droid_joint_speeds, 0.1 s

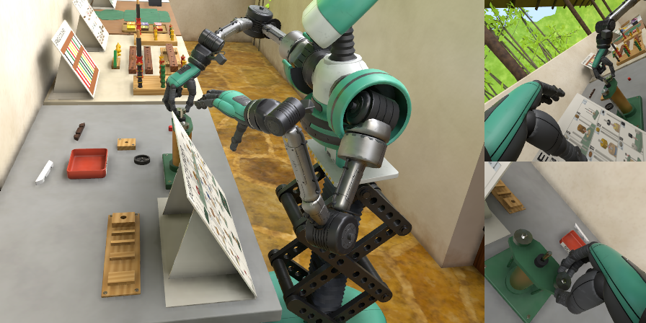R joints 131 65 -114 126 79 -59 48, 472 -161 1012, -1 2 -100, 95 31 0, 23, tips 15 29 123, 24 66 125, 6 66 125, -10 40 64, -21 39 57. L joints 30 27 25 129 92 -94 -20, 410 206 1118, 31 -52 -80, -41 69 -60, 96, tips 15 12 123, 21 -106 124, 4 -106 125, -13 -107 122, -28 -104 102. Torso joints 230. Base. Camera 578 1174 1536, -20 -86 -46, -98 19 7

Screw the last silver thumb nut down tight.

[0.26, -0.78, -0.22, -0.09, -0.18, -1.08, 2.35, 0.92, 0.000, 0.000, 0.000, 0.000, 0.000, 0.000, 0.000, 0.000, 0.000, 0.000, -0.001, -0.010, 0.004, -0.013, -0.009, 0.01, 0.00, 0.00, 0.00, 0.00, 0.00, 0.01, 0.00, 0.000, 0.000, 0.000, 0.000, 0.000, 0.000, 0.000, 0.000, 0.000, 0.000, 0.000, 0.000, 0.000, 0.000, 0.000, -0.002, 0.000, 0.000, 0.00]
